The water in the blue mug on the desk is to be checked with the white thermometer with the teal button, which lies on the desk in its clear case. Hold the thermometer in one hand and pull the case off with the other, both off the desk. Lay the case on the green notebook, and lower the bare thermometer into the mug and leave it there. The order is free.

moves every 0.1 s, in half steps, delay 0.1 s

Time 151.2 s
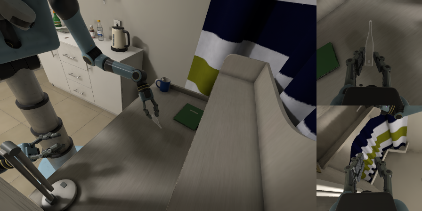C539 R422613328589467532455456578030e314583337 L512630390545570445414518452022e414584455

L557514536503460512500
L556514534501460512500
L554514534501462510500
L552516534499462510500
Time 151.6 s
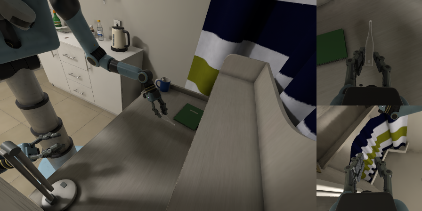C539 R422613328589467532455456578030e314583337 L523632398552575459429511431022e421583452

L552516534499462510500
L552516534499460510500
L550516532499460510500
L548516530499460510500
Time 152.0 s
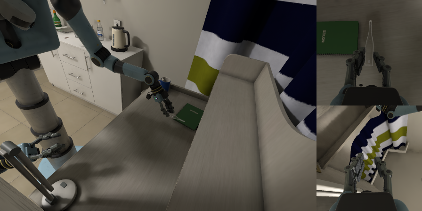C539 R422613328589467532455456578030e314583337 L534635405556578472449506414022e429581447

L546518529499460510500
L546518529499462510500
L544518527499462510500
L538514525499466510500
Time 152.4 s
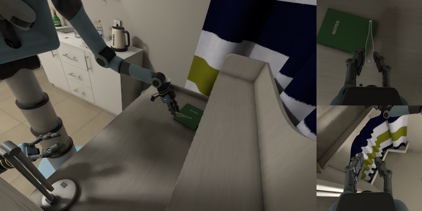C539 R422613328589467532455456578030e314583337 L545638412556581486473502404022e438578441

L529512518499472510500
L519510513499480508500
L513506509500486504500
L508502507500492502500
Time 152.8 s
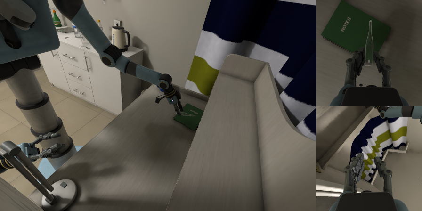C539 R422613328589467532455456578030e314583337 L551640416553585495491500400022e445574437

hold
L500500500
hold
hold
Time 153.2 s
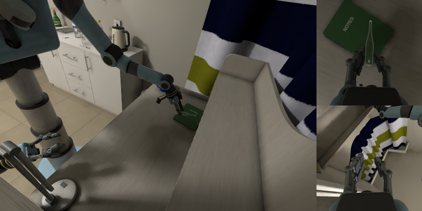C539 R422613328589467532455456578030e314583337 L551641416553585496494500400022e446573437

L504502498500498500500
L508508497502496500500
L516516495502494500500
L523522494
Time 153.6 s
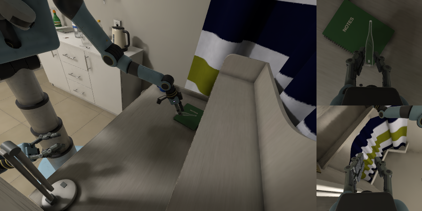C539 R422613328589467532455456578030e314583337 L552642416553585498495500400022e448571434

L522524496500496500500
L516520499
L508514501
L504506500500500500514
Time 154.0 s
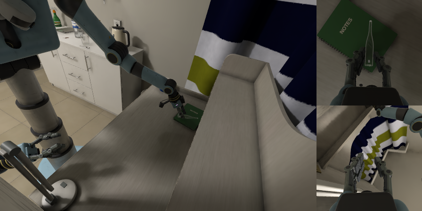C539 R422613328589467532455456578030e314583337 L557647416553585499498500400022e455565429

hold
L500500500
hold
hold
